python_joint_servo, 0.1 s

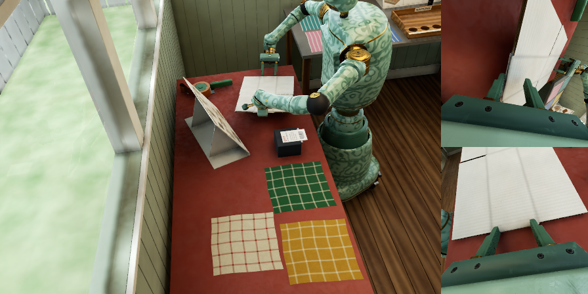R joints 36 73 -59 101 146 -51 -80, 408 -268 17, 15 80 -58, 98 -18 1, 64. L joints 96 51 -105 98 140 -63 38, 479 158 102, -10 -61 -78, -13 -77 62, 40. Torso joints 293. Base. Camera 606 1687 1353, 6 -72 -70, -99 3 -11
right.servo_j([0.625, 1.277, -1.037, 1.766, 2.550, -0.890, -1.403])
right.gripper.move(0.064)
left.servo_j([1.670, 0.898, -1.827, 1.707, 2.439, -1.099, 0.656])
left.gripper.move(0.040)
torso.move(0.293)
base.move(0.000, 0.000, 0.000)

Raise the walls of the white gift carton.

right.servo_j([0.623, 1.275, -1.037, 1.768, 2.548, -0.882, -1.405])
left.servo_j([1.678, 0.899, -1.825, 1.718, 2.441, -1.100, 0.669])
